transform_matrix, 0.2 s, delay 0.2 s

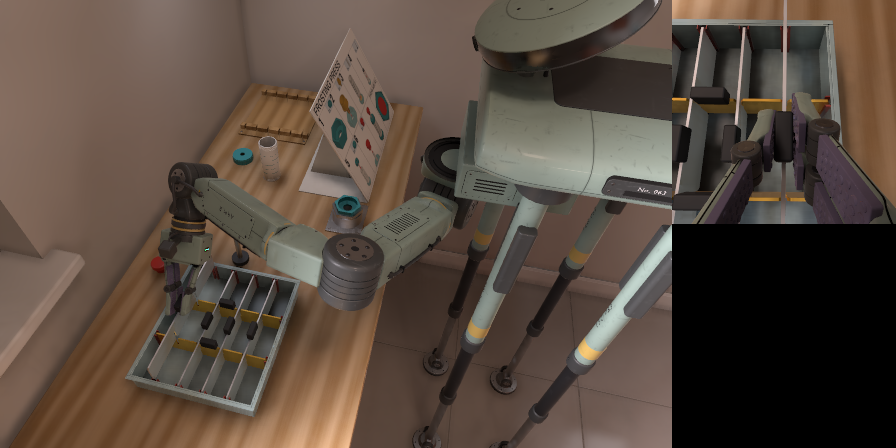R 705 329 99, 0 64 -77, 100 0 0, 11. Base. Camera 289 761 910, 16 -65 -74, -97 -24 0
matrix: 0.000 1.000 0.002 0.705 0.770 -0.001 0.639 0.329 0.639 0.001 -0.770 0.099; gripper: 0.011
base: 0.000 0.000 0.000

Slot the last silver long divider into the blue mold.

matrix: 0.000 1.000 0.002 0.706 0.770 -0.001 0.638 0.329 0.638 0.002 -0.770 0.079; gripper: 0.000
